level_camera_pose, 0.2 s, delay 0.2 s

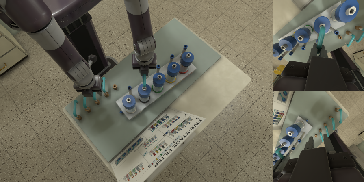R -203 746 253, 0 100 0, -100 0 1, 36. L 4 779 358, 0 100 0, -100 0 0, 13. Base. Camera 1854, -4 95 32, 100 4 0
R449686313500600500400500501036 L501695340500600500400500500013 B500500500

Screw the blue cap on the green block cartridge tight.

R443692311500600500403500478036 L501698339500600500400500500000
